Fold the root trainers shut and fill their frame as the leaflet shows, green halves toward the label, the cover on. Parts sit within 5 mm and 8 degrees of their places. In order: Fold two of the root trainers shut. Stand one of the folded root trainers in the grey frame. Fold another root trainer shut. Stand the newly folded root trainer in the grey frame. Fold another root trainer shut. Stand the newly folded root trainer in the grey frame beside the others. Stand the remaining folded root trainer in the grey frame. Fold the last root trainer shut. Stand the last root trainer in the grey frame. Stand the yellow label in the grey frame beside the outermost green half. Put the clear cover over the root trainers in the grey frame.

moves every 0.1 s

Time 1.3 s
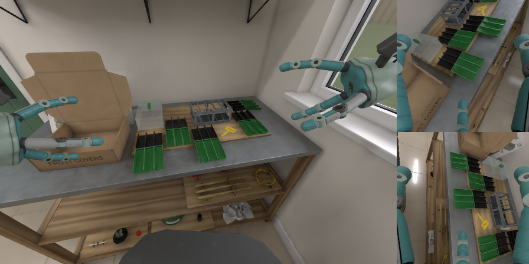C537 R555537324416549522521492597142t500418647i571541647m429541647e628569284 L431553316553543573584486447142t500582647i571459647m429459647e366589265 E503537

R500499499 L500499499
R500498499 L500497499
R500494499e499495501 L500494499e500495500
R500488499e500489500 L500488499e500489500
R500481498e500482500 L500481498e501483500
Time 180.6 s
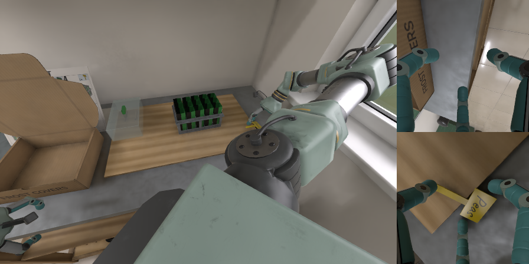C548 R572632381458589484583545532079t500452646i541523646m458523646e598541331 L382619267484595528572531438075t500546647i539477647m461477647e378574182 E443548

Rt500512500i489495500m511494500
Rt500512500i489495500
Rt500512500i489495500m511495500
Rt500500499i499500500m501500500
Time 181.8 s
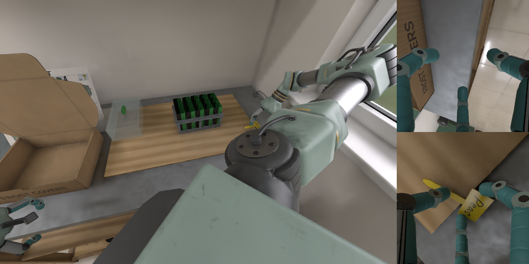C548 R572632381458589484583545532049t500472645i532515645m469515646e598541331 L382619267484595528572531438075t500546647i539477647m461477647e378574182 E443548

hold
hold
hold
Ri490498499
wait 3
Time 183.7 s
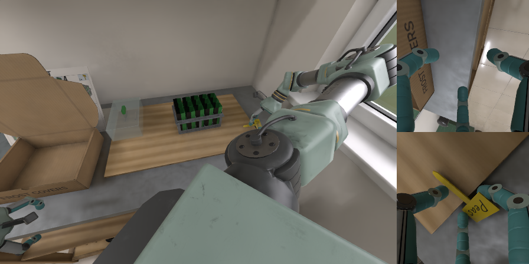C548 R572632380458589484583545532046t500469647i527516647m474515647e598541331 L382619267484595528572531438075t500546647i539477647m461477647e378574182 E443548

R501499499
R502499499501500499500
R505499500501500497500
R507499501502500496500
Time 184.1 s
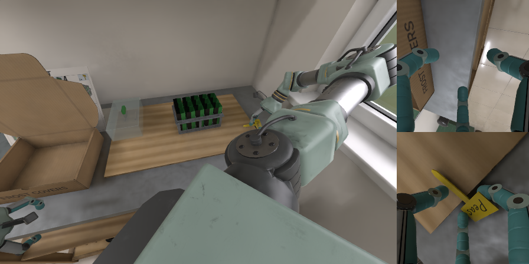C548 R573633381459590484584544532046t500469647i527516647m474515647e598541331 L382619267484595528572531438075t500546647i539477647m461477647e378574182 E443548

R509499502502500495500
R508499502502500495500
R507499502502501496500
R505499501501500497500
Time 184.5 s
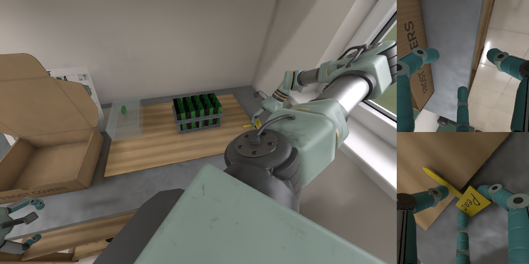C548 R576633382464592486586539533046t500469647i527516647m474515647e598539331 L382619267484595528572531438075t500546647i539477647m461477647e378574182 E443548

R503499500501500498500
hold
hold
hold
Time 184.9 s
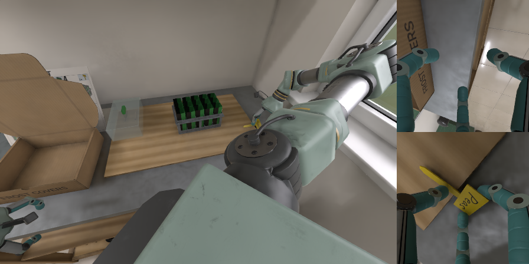C548 R576633382465593487587537533046t500469647i527516647m474515647e598539331 L382619267484595528572531438075t500546647i539477647m461477647e378574182 E443548

R501497498t500505500i495497500m504498500e501503500
R501495498e501501499
Rt500505500i495497500m504498500e501501499
R500497499t500505500i495497500m504497500
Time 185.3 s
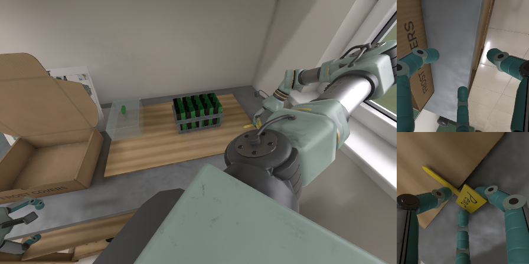C548 R577632382465593487587538533035t500474647i522513647m477513647e598539330 L382619267484595528572531438075t500546647i539477647m461477647e378574182 E443548

Rt500505500i495497500m504497500
Rt500505500i495497500m504497500
Rt500505500i495497500m504498500
Rt500505500i495497500m505498500
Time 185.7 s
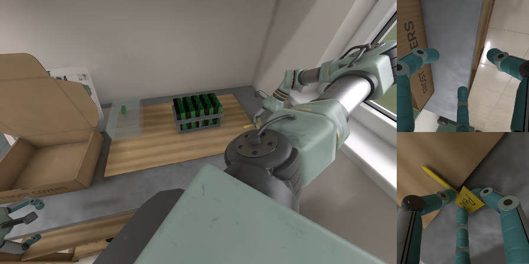C548 R576632382465593487587538533024t500481647i517510647m481510647e598539331 L382619267484595528572531438075t500546647i539477647m461477647e378574182 E443548

Rt500505500i497498500m505498500
Rt500505500i499500499m506498500
Rt500506500m506498500
Rt500506499m507498499
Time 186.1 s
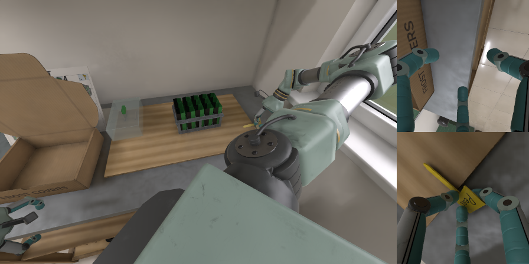C548 R576632382465593486587538533017t500486647i517510647m485507647e598539331 L382619267484595528572531438075t500546647i539477647m461477647e378574182 E443548

Rt500506499m507498499
Rt500505500m506498500
Rt500504500m505498500
R500497499t500505500m506498500
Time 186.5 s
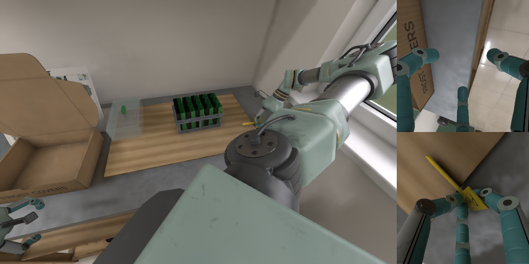C548 R576632382465593486587538533008t500492647i516510647m491505647e598539331 L382619267484595528572531438075t500546647i539477647m461477647e378574182 E443548

R500496499t500504500m506497499
R500495499t500502499i496498499m504498498
R500495498t500506497i491495497m509495495
R500494498t500507496i490494496m510494494
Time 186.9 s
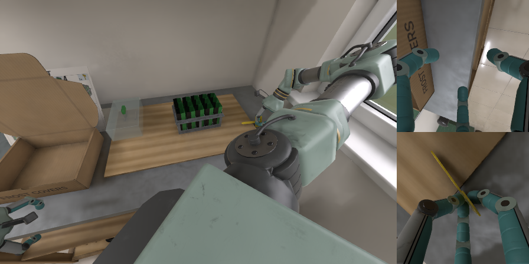C548 R576631382465593487587537533002t500495646i512507645m494505647e598538330 L382619267484595528572531438075t500546647i539477647m461477647e378574182 E443548

R500494498m510494494
R501494499m510493494
Rt500507496
hold
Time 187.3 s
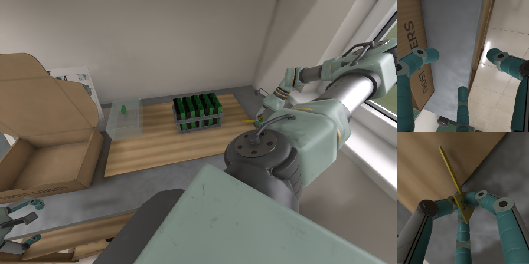C548 R576630382465593487587537533000t500495646i510506645m494505647e599538330 L382619267484595528572531438075t500546647i539477647m461477647e378574182 E443548

R500498499
hold
Rt500507497
hold
hold
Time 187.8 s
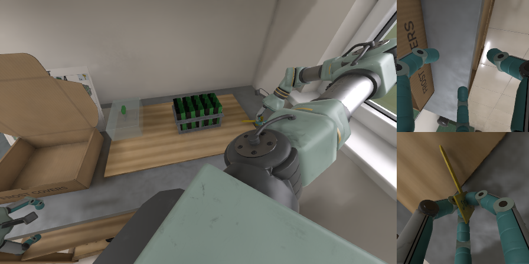C548 R576630382465593487587537533000t500495647i510506645m494505647e599538330 L382619267484595528572531438075t500546647i539477647m461477647e378574182 E443548

R500497498i495496497 L500497499
R500492498e500495501 L500492499e500494501
R500485499e500488501 L500485499e500487501
R500476499e499479501 L500476499e500478501
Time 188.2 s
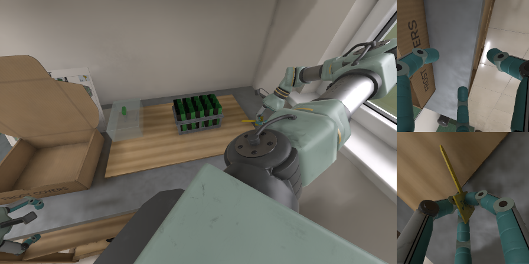C548 R576629382465593487587538533000t500495647i510506645m494505647e599539330 L382619267484595528572531438075t500546647i539477647m461477647e378574182 E443548

R501470499e499474501 L501470498e499472501
R500468499e499472500 L501468498e499471502
R501469499e500474500 L501470498e499472501
R500473498e500475501 L500473499e500475501
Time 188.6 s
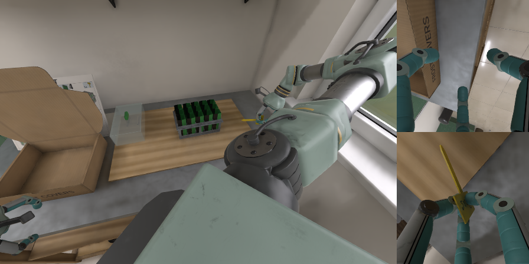C548 R576628382465593487587537533000t500495647i510506645m494505647e599538329 L382617267483595528572531438075t500546647i539477647m461477647e378573182 E443548

R500472499e499474501 L500473499e500473501
R500473499e499474502 L500474499e500475501
R500473499e499474502 L501473499e500474501
R500472498e499473502 L500472498e500474501
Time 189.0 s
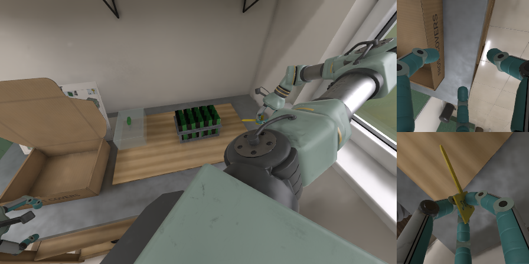C548 R576628382465593487587538533000t500495647i510506645m494505647e599538329 L382617267484595528572531438075t500546647i539477647m461477647e378573182 E443548

R501472498e499474502 L500472498e500474501
R501472498e499475501 L500473498e500474501
R501474499e499477501 L501475499e500476501
R500474499e499477502 L501475499e500476502
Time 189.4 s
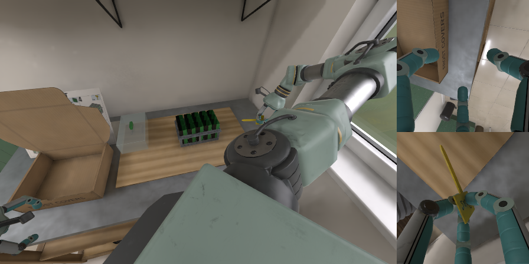C548 R576628382465593487587537533000t500495647i510506645m494505647e599537329 L382617267484595528572531438075t500546647i539477647m461477647e378573182 E443548

R500477499e499478502 L501477499e501478502
R500481499e499480504 L500482499e501482501
L500489498
hold
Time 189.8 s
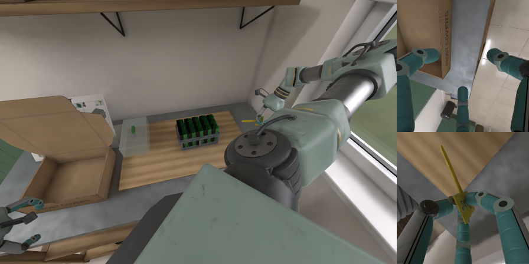C548 R577630382465593487587537533000t500495647i510506645m494505647e599538330 L382619267484595528572531438075t500546647i539477647m461477647e378574182 E443548

hold
hold
hold
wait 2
R500498498500501500500
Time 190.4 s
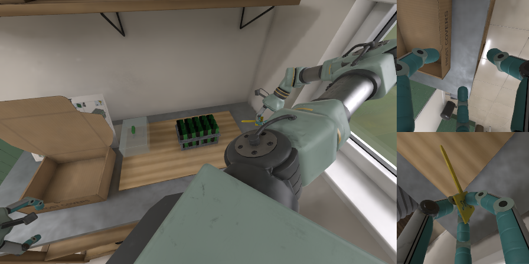C548 R576630382465593487587537533000t500495647i510506645m494505647e599538330 L382619267484595528572531438075t500546647i539477647m461477647e378574182 E443548

R499498498499503500500
R497497499497508500500
R495496500495514499500
R492496501493521499500
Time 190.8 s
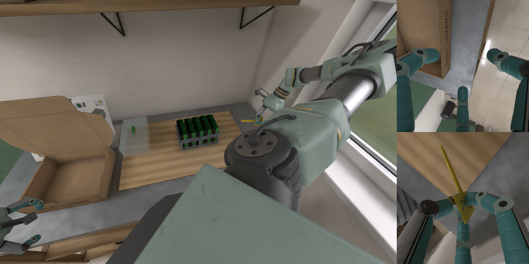C548 R576630382464592487589538526000t500495647i510506645m494505647e599538330 L382619267484595528572531438075t500546647i539477647m461477647e378574182 E443548

R489496502492527499500
R487495502490533499500
R486495502489537499500
R485494502488539500500
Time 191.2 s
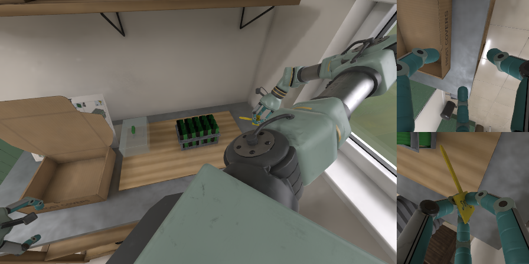C548 R572629383462592489592538490000t500495647i510506645m494505647e598536330 L382619267484595528572531438075t500546647i539477647m461477647e378574182 E443548

R485494502488540500500
R485495502488540501500
R486495502489541501500
R486495502489540502500
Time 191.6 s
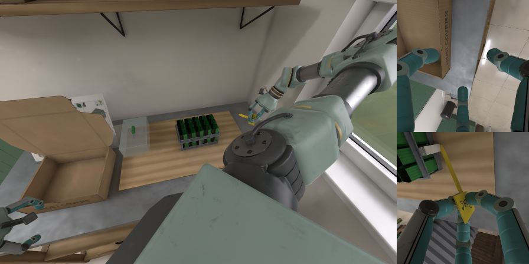C548 R566628385458591495577533446000t500495647i510506645m494505647e597533330 L382619267484595528572531438075t500546647i539477647m461477647e378573182 E443548

R486495502489540502500
R485496502490540503500e499491498
R485496502490541503500e498489498
R485496502490541503500e497488498
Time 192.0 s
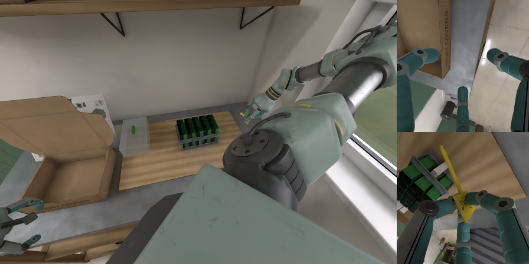C548 R561627386455589505543526414000t500495647i510506645m494505647e597529329 L382619267484595528572531438075t500546647i539477647m461477647e378574182 E443548

R486496501491541504500
R485496501491540504500
R486496501492541505500
R486496502493541506500
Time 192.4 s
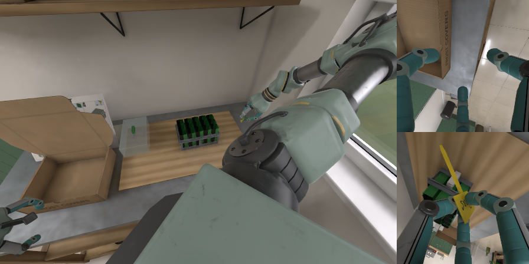C548 R556626387457589516499517401000t500495647i510506645m494505647e595524329 L382619267484595528572531438075t500546647i539477647m461477647e378573182 E443548

R485497502494541506500
R485497501495541507500
R485497501495540508500
R485498501497540509500
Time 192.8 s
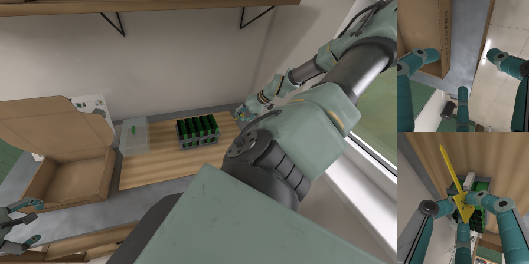C548 R552625389461587530453509412000t500495647i510506645m494505647e591518330 L382619267484595528572531438075t500546647i539477647m461477647e378573182 E443548

R485498502498540509500
R485498501499541510500
R485498501500540511500
R484499501502540513500
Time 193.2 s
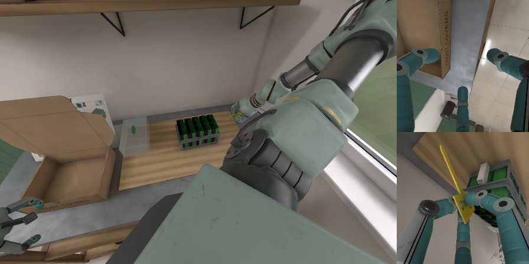C548 R547625390469584544418500442000t500495647i510506645m494505647e588516333 L382619267484595528572531438075t500546647i539477647m461477647e379573182 E443548

R484499502504539514500
R483500502506538515500
R484500502507537516500
R483500502509536518500
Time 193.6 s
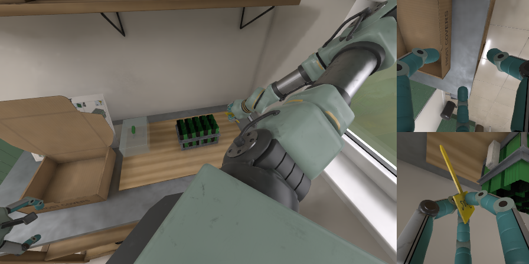C548 R541625392478577560403486482000t500495647i510506645m494505647e591524334 L382619267484595528572531438075t500546647i539477647m461477647e378573182 E443548

R482500502511535520500
R481500503513533523500
R480500503514531525500
R481500503514527526500
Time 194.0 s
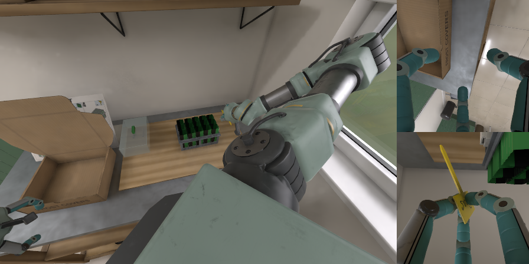C548 R535626393487564576409462516000t500495647i510506645m494505647e592539338 L382619267484595528572531438075t500546647i539477647m461477647e378573182 E443548

R483500503513522525500
R485500502511517523500
R488499502509512519500
R492499500506508514500
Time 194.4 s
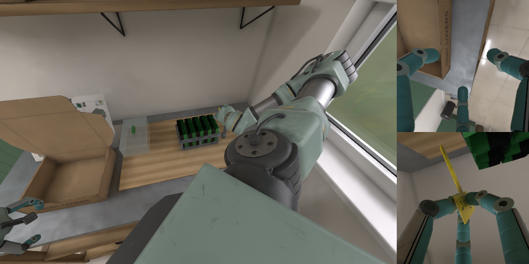C548 R530626395490550586427437528000t500495647i510506645m494505647e588549344 L382619267484595528572531438075t500546647i539477647m461477647e379573182 E443548

R496499500504504508500
R499499499502502504500
hold
hold
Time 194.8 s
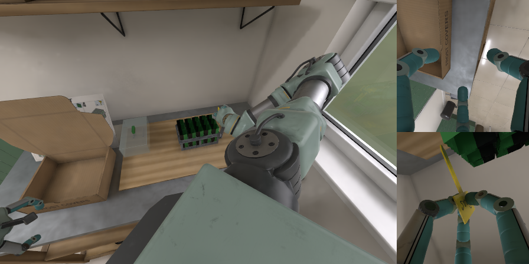C548 R529626395490547588433431529000t500495647i510506645m494505647e586550345 L382619267484595528572531438075t500546647i539477647m461477647e379573182 E443548

hold
R500501498501501500500
R500504497501502500500
R501509497
R502511498500501501500
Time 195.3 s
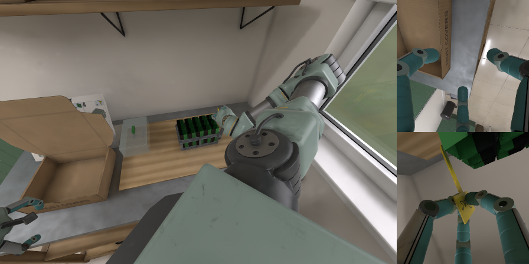C548 R529628395491546588434431529000t500495647i510506645m494505647e585552347 L382619267484595528572531438075t500546647i539477647m461477647e379573182 E443548

R501510498
R500507498499500503500
R499505498499500504500
R498503498499500504500
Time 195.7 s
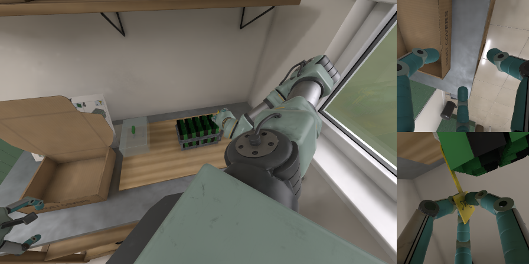C548 R529631394490546588436429530000t500495647i510506645m494505647e583553348 L382619267484595528572531438075t500546647i539477647m461477647e379573182 E443548

R497501498499500504500
R498500498499500503500
R500502499499500503500
R502504499
